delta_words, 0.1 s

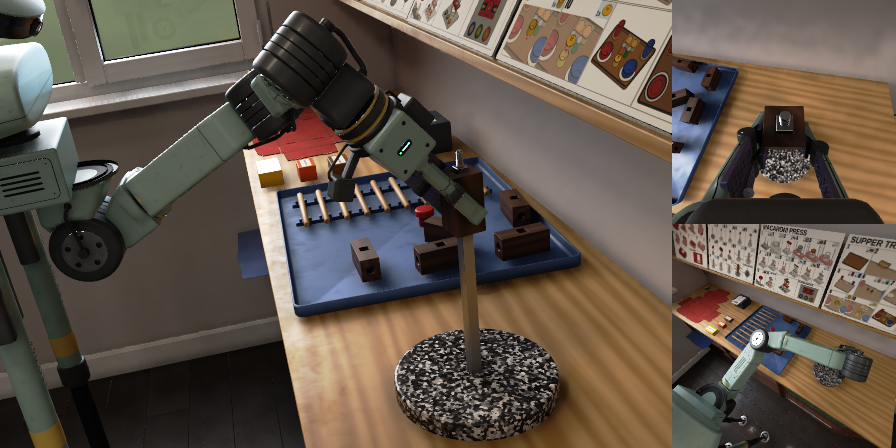R 97 314 750, 61 77 21, 33 0 -94, 35. Base. Camera 564, -5 39 92, 99 13 0

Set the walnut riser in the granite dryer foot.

R down 40 tipaway 0 close 13 B500500500
